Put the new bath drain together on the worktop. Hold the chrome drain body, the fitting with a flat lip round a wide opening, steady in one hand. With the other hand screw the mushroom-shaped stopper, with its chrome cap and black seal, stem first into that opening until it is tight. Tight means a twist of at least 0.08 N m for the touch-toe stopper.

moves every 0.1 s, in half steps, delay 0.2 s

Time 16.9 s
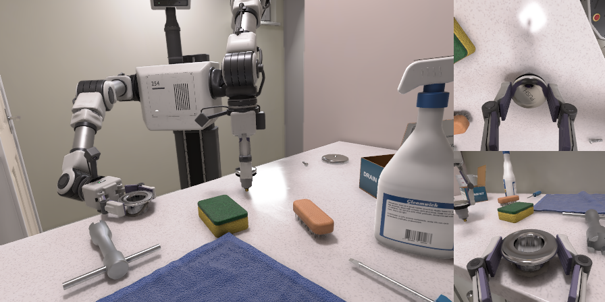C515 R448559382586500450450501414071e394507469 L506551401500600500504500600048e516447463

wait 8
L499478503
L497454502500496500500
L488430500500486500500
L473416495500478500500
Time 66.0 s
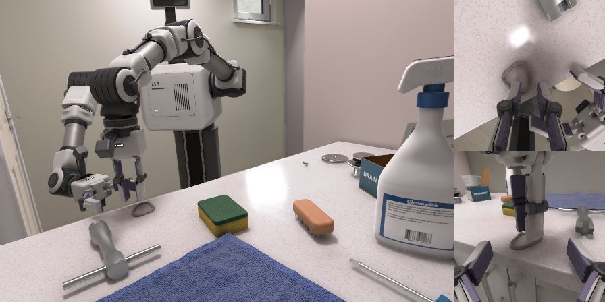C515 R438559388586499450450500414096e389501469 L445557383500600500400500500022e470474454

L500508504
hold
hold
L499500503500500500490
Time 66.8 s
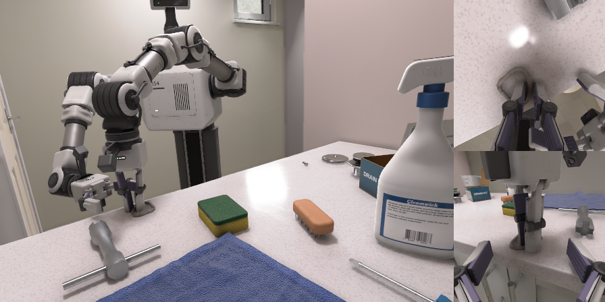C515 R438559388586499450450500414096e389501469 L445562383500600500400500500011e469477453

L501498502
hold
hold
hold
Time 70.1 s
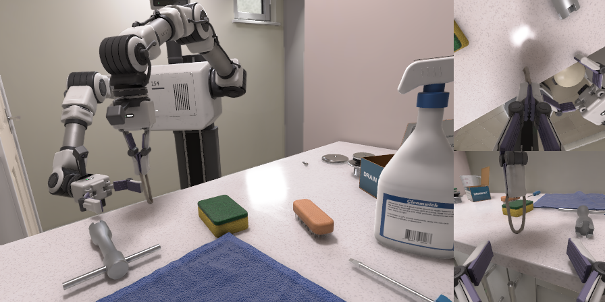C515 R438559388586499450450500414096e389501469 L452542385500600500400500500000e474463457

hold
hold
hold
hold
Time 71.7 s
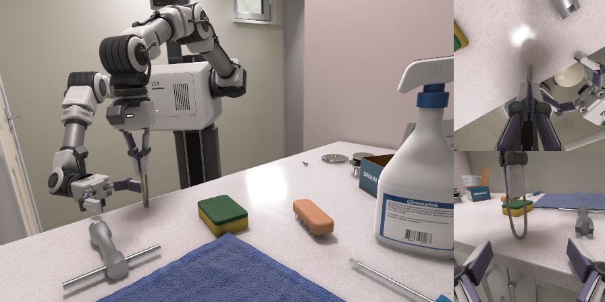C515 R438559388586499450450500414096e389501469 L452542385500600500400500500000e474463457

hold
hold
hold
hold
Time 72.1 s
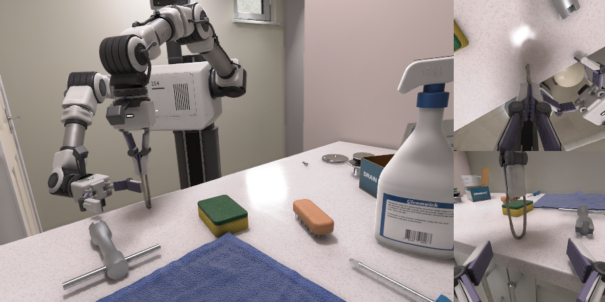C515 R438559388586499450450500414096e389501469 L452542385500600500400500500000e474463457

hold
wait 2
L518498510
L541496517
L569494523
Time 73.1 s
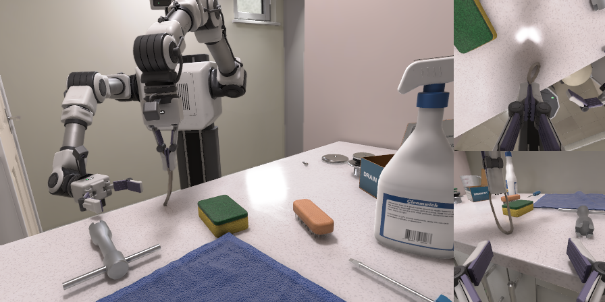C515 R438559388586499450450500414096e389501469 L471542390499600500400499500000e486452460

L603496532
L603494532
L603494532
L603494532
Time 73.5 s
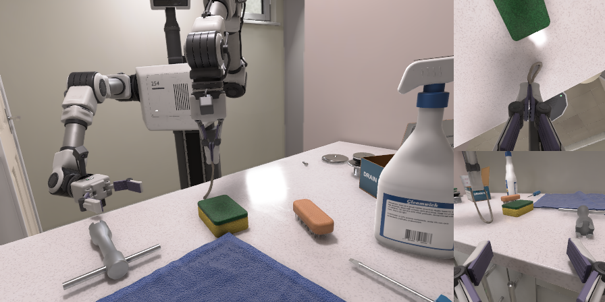C515 R438559388586499450450500414096e389501469 L491541395499600500400499500000e500447462

L603494532
L603496532
L603496532
L604494529
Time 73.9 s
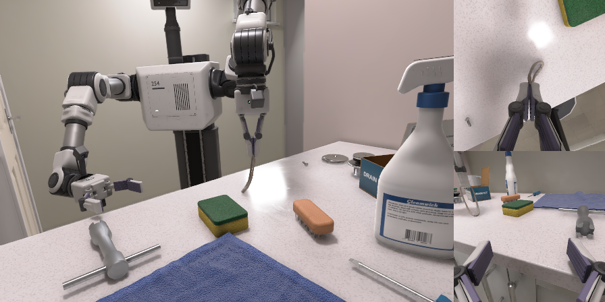C515 R438559388586499450450500414096e389501469 L516541402498600500400498500000e526443469

L605494531
L606496532
L606494532
L603494532
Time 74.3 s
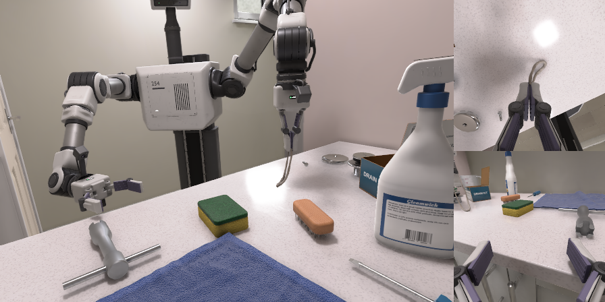C515 R438559388586499450450500414096e389501469 L536540407498600500400498500000e543446475

L599498532
L574516531
L544536532
L509544525
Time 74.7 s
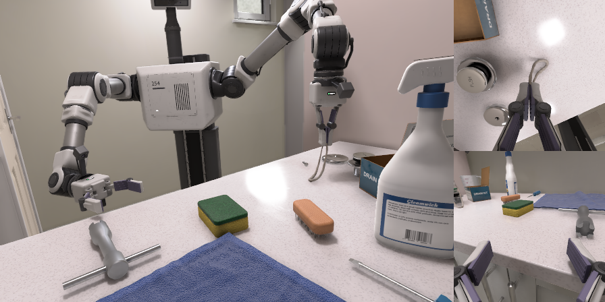C515 R438559388586499450450500414096e389501469 L557540413498600500400498501000e563453485

L483542518
L471538514
L471536514
L473536513
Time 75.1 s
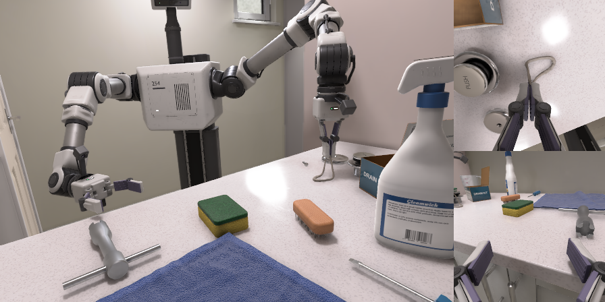C515 R438559388586499450450500414096e389501469 L558550417499600500400499500000e569459488

L473536513
L474532512
L479526511
L486514509
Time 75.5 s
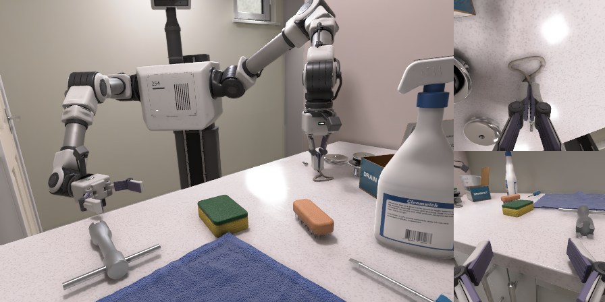C515 R438559388586499450450500414096e389501468 L551559420500600500400500500000e567460483

hold
hold
hold
hold
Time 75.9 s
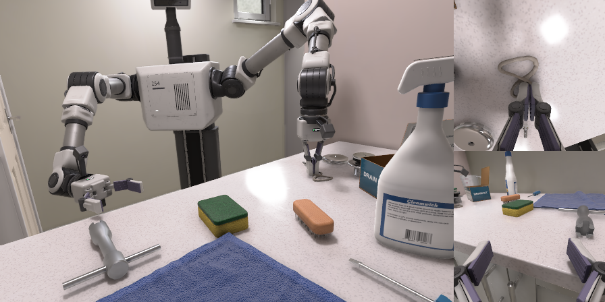C515 R438559388586499450450500414096e389501468 L550561420500600500400500500000e566460483

hold
L499498503500500500516
hold
hold
hold
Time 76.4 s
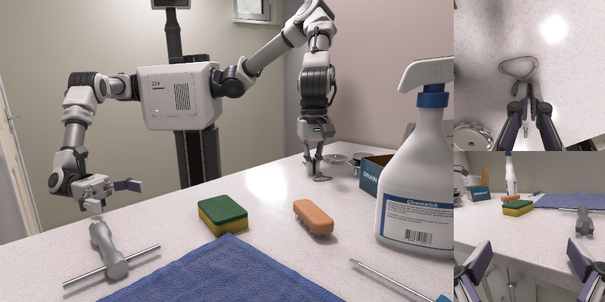C515 R438559388586499450450500414096e389501468 L550561420500600500400500500016e566460482

L498494504
L499480503
L498464504
L494444506
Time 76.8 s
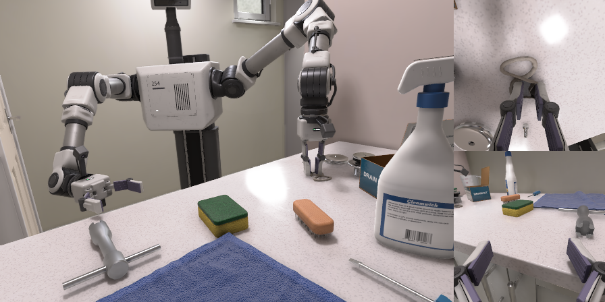C515 R438559388586499450450500414096e389501469 L550561420500600500400500500016e566460483

L490430511500500500540
L481420519500500500540
L471420525500500500540
L471436525500500500540
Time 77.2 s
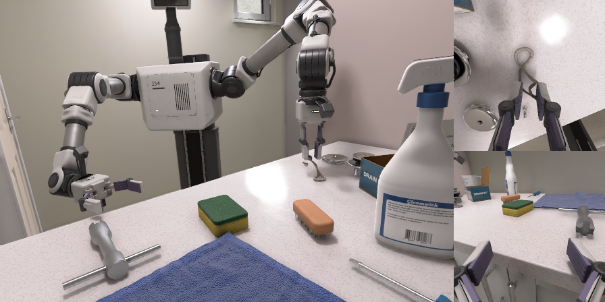C515 R438559388586499450450500414096e389501468 L548546422500600500400500500038e567454490

L477456519500500500538
L488478510
hold
hold
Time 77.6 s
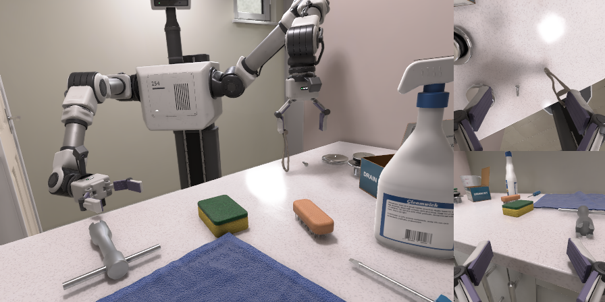C515 R438559388586499450450500414096e389501468 L543536425500600499400500500096e566449494

hold
hold
hold
hold
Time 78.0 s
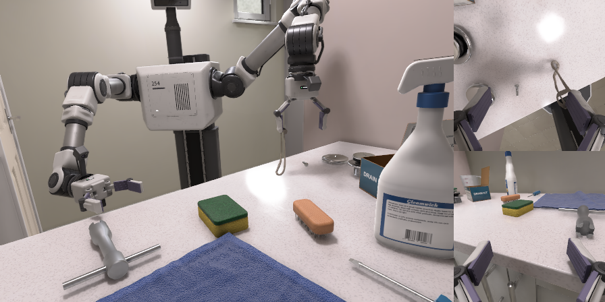C515 R438559388586499450450500414096e389501468 L544536425500600500400500500096e566449494

hold
hold
hold
hold
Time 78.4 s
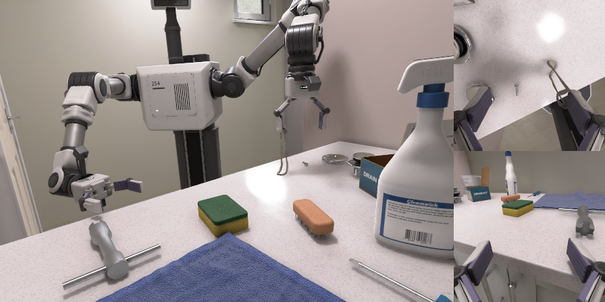C515 R438559388586499450450500414096e389501468 L543536425500600500400500500096e566449494

hold
hold
hold
hold
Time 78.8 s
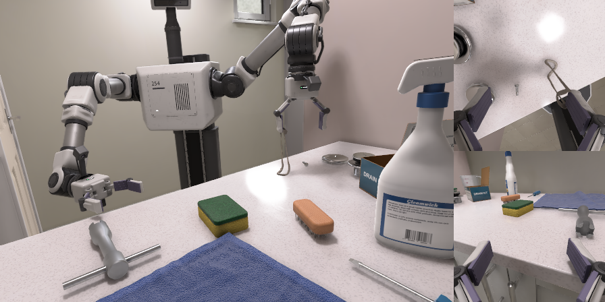C515 R438559388586499450450500414096e389501468 L543536425500600500400500500096e566449494

hold
hold
hold
hold
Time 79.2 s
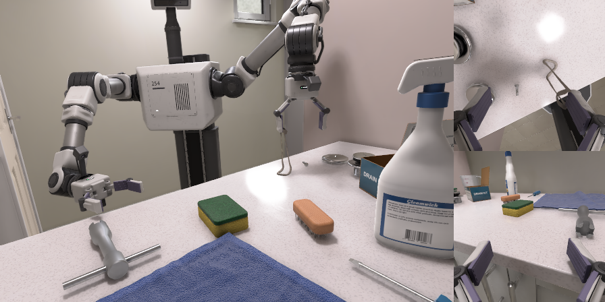C515 R438559388586499450450500414096e389501469 L543536425500600500400500500096e566449494

hold
hold
hold
hold
hold
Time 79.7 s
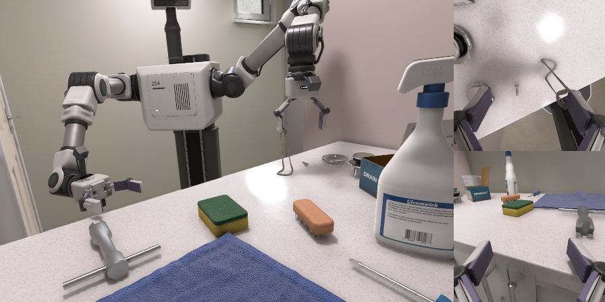C515 R438559388586499450450500414096e389501469 L543536425500600500400500500096e566449494

hold
hold
hold
hold
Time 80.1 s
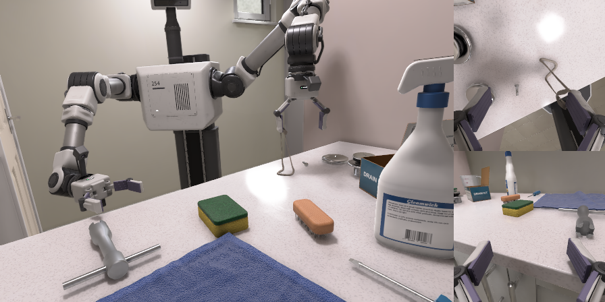C515 R438559388586499450450500414096e389501469 L543536425500600500400500500096e566449494

hold
hold
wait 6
L504484500500498500460
L512468497500496500460
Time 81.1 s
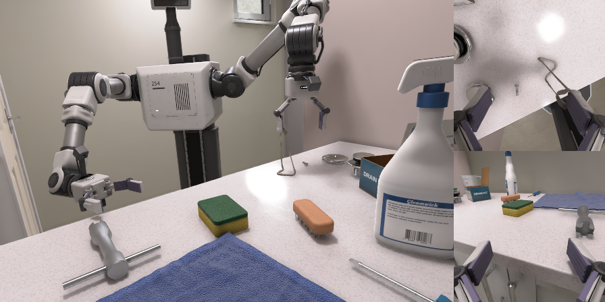C515 R438559388586499450450500414096e389501468 L543536425500600500400500500096e566449494

L522456493500492500460
L531454490500490500467
L540462489500492500500
L548474486500492500500
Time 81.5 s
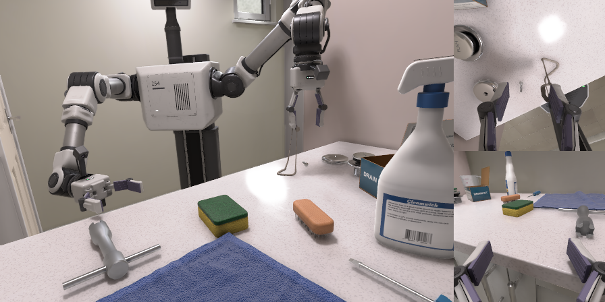C515 R438559388586499450450500414096e389501468 L548528423499600500400499495056e566448496

L554482485499490498500
L554486485501492497500
L545488488501494497500
L531492492499494498500
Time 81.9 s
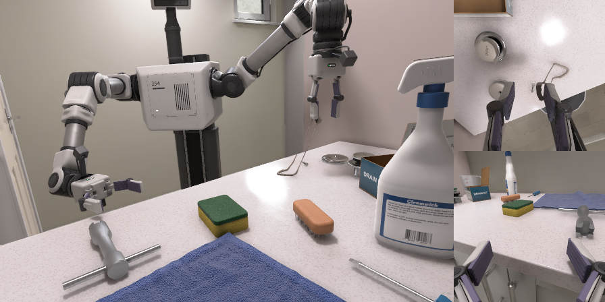C515 R438559388586499450450500414096e389501469 L560524419499600500401499489040e569451496

L515496498
hold
hold
hold
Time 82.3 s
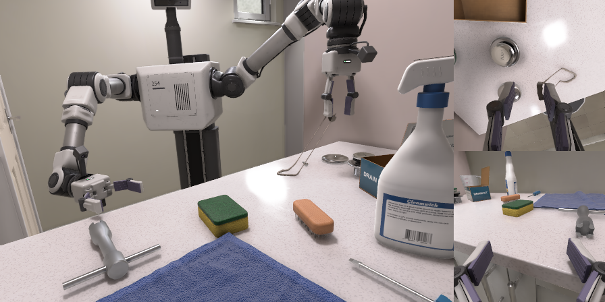C515 R438559388586499450450500414096e389501468 L564523418499600500401499486040e569452495

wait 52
L484508508500488500478
L467518511500476500500
L455526514500468500500
L451528517500464500500
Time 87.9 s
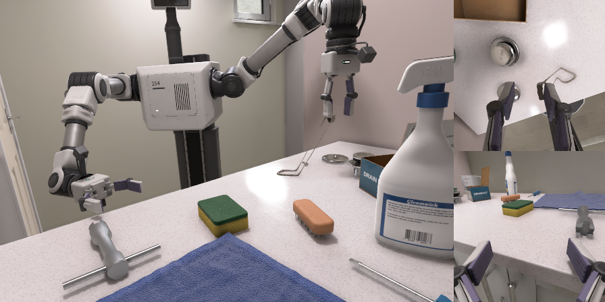C515 R438559388586499450450500414096e389501468 L562525418500600500402500480034e569452495

L450530518500464500500
L450532518501464502500
L450532515499462503500
L450530515498462501500
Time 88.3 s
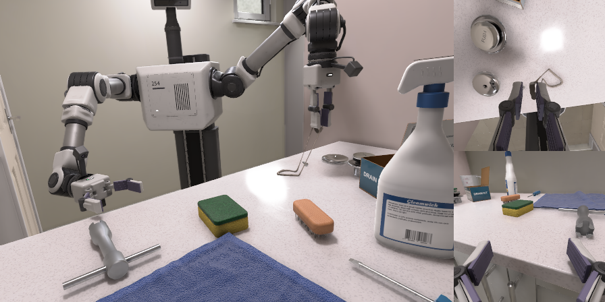C515 R438559388586499450450500414096e389501468 L553531421500600500409500458018e567450495

L450530518500464500500
L448530519501464502500
L449530516499462503500
L450530515498462501500
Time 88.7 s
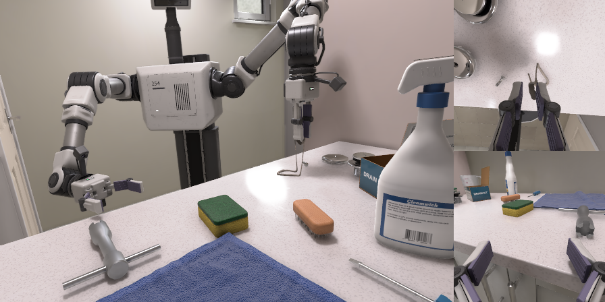C515 R438559388586499450450500414096e389501468 L542538424500600500424500435018e563448491

L450532515500462500500
L451532517500464500500
L455536514498464501500
L459540514499466503500
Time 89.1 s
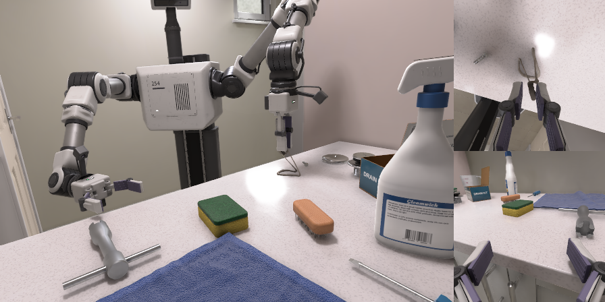C515 R438559388586499450450500414096e389501469 L530547427500600501449501414018e554444485

L471546511499478503500
L481548507
L490542504498498501500
L499528503
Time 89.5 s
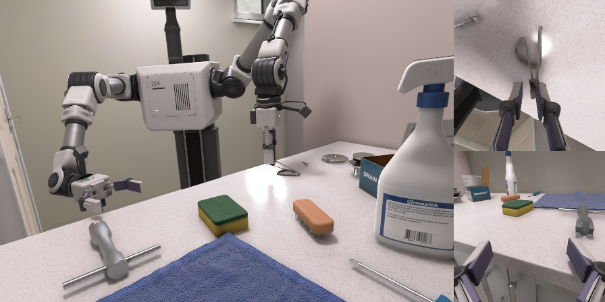C515 R438559388586499450450500414096e389501469 L523556429500600500467500406018e547446478

L516512499500500500500
L532502494
L545502488
L548500486
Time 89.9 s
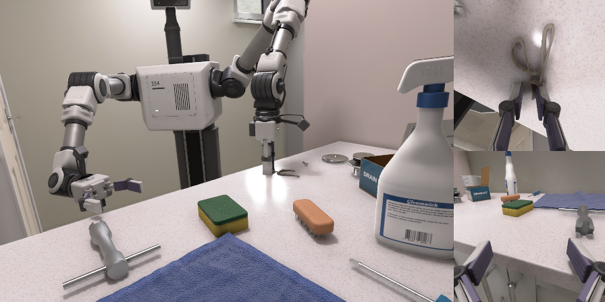C515 R438559388586499450450500414096e389501469 L523562429500600500467500406018e548448476

L548500486
L546500487
L546500487
L548500486
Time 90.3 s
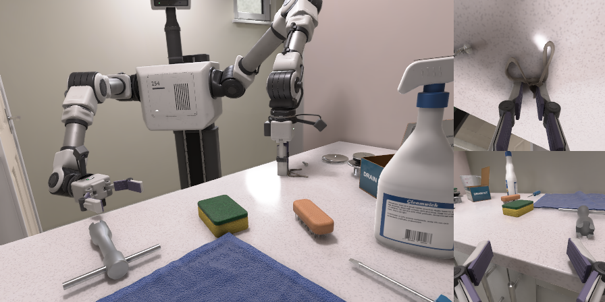C515 R438559388586499450450500414096e389501469 L534562425499600500467500406018e559455480

L548500486
L545500488
L541500490
L532500491
